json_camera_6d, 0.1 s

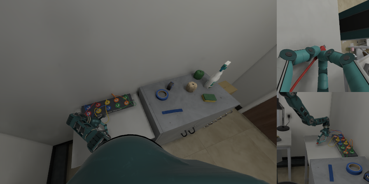R -243 313 722, 60 76 25, -27 48 -84, 4, tips 0 -14 151, -2 -1 146, -12 7 151. Base. Camera 811, 0 -61 -79
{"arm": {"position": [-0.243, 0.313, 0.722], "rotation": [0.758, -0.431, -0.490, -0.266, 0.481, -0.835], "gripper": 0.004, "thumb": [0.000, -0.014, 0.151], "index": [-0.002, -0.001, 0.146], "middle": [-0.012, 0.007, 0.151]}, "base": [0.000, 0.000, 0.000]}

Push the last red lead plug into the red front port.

{"arm": {"position": [-0.252, 0.300, 0.719], "rotation": [0.821, -0.362, -0.442, -0.198, 0.545, -0.815], "gripper": 0.000, "thumb": [0.000, -0.005, 0.147], "index": [-0.007, -0.004, 0.143], "middle": [0.000, -0.001, 0.144]}, "base": [0.000, 0.000, 0.000]}
